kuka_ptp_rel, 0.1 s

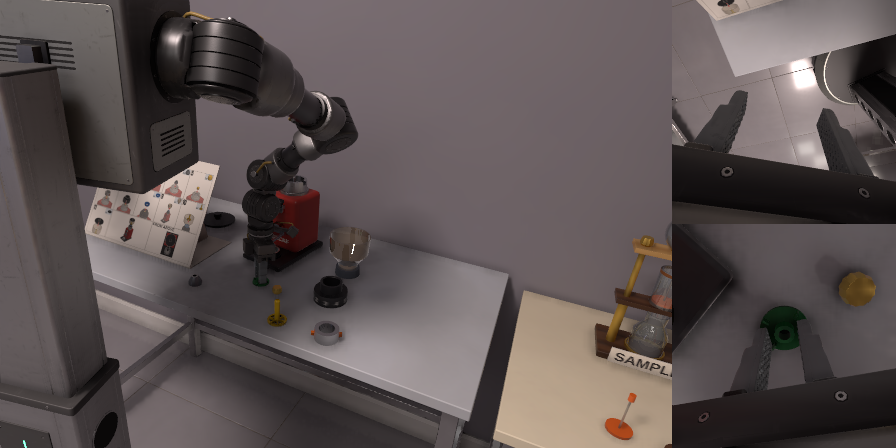R joints 68 18 -123 85 -48 -17 30, 438 -175 20, 0 1 -100, -81 -59 0, 26. L joints 112 52 -117 132 -74 3 -53, 400 331 346, 0 0 -100, -65 -76 0, 66. Torso joints 908. Base. Camera -619 -575 703, 89 17 -42, 22 -97 6

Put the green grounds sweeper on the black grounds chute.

R: PTP_REL {A1 -0.10, A2 -0.02, A3 0.03, A4 -0.17, A5 0.05, A6 0.01, A7 -0.12}
L: PTP_REL {A1 -0.05, A2 0.00, A3 -0.01, A4 0.00, A5 0.02, A6 -0.06, A7 0.00}
